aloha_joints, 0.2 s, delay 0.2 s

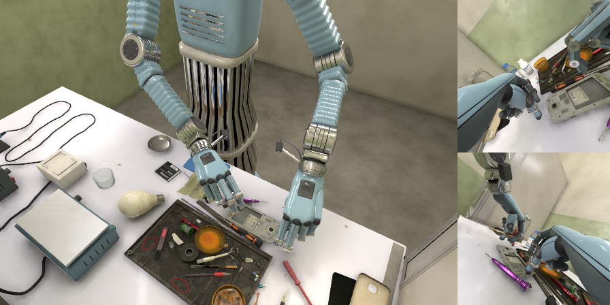R joints 36 1 -82 58 -92 -22 144, 399 293 46, 18 50 -85, 56 66 51, 35, tips 16 63 127, 25 115 127, 6 115 127, -9 63 72, -20 61 63. L joints -16 33 11 97 33 -36 3, 399 448 37, 1 0 -100, -98 -20 -1, 23, tips 16 -69 127, 26 -109 127, 7 -109 127, -9 -63 71, -21 -60 63. Torso joints 482. Camera 771 489 679, -60 -34 -72, -52 86 2
[-0.284, 0.578, 0.186, 1.695, 0.583, -0.625, 0.052, 0.21, 0.016, -0.069, 0.127, 0.026, -0.109, 0.127, 0.007, -0.109, 0.127, -0.009, -0.063, 0.071, -0.021, -0.060, 0.063, 0.629, 0.015, -1.434, 1.017, -1.607, -0.392, 2.510, 0.33, 0.016, 0.063, 0.127, 0.025, 0.115, 0.127, 0.006, 0.115, 0.127, -0.009, 0.063, 0.072, -0.020, 0.061, 0.063, 0.482]

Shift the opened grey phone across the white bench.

[-0.284, 0.578, 0.186, 1.695, 0.584, -0.625, 0.052, 0.21, 0.016, -0.070, 0.127, 0.026, -0.109, 0.127, 0.007, -0.109, 0.127, -0.009, -0.063, 0.072, -0.020, -0.060, 0.062, 0.671, 0.007, -1.455, 0.965, -1.644, -0.402, 2.605, 0.32, 0.017, 0.063, 0.127, 0.025, 0.115, 0.127, 0.006, 0.115, 0.127, -0.009, 0.063, 0.072, -0.020, 0.061, 0.062, 0.482]
